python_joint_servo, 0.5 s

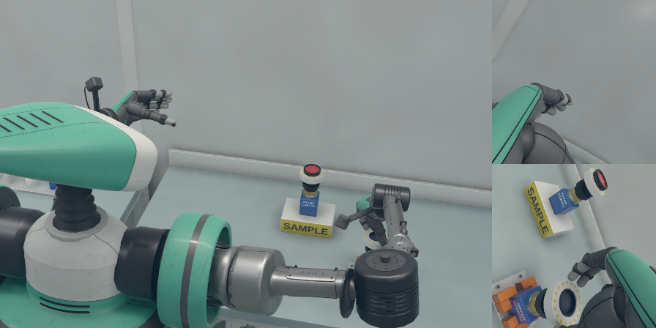R joints 47 107 -52 108 102 -36 -33, 449 -497 136, 16 -27 -95, 87 50 0, 56, tips 15 11 125, 23 83 126, 6 83 126, -10 42 60, -21 40 54. L joints 35 -1 -19 135 14 -81 87, 483 -14 374, 38 -90 -20, -92 -38 -1, 96, tips 15 12 123, 21 -106 124, 4 -106 125, -13 -107 122, -28 -104 102. Torso joints 268. Base. Camera -754 -450 1126, 81 17 -57, 21 -98 1
right.servo_j([0.820, 1.860, -0.912, 1.889, 1.774, -0.633, -0.568])
right.gripper.move(0.056)
right.move_thumb(0.015, 0.011, 0.125)
right.move_index(0.023, 0.083, 0.126)
right.move_middle(0.006, 0.083, 0.126)
right.move_ring(-0.010, 0.042, 0.060)
right.move_little(-0.021, 0.040, 0.054)
left.servo_j([0.612, -0.024, -0.335, 2.349, 0.238, -1.408, 1.512])
left.gripper.move(0.096)
left.move_thumb(0.015, 0.012, 0.123)
left.move_index(0.021, -0.106, 0.124)
left.move_middle(0.004, -0.106, 0.125)
left.move_ring(-0.013, -0.107, 0.122)
left.move_little(-0.028, -0.104, 0.102)
torso.move(0.268)
base.move(0.000, 0.000, 0.000)

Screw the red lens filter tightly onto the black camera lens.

right.servo_j([0.907, 1.924, -0.894, 2.029, 1.899, -0.571, -0.581])
right.gripper.move(0.060)
right.move_thumb(0.015, 0.009, 0.125)
right.move_index(0.023, 0.085, 0.126)
right.move_middle(0.006, 0.085, 0.126)
right.move_ring(-0.010, 0.042, 0.063)
right.move_little(-0.021, 0.040, 0.057)
left.servo_j([0.612, -0.024, -0.334, 2.348, 0.239, -1.407, 1.512])
base.move(0.000, 0.000, 0.001)
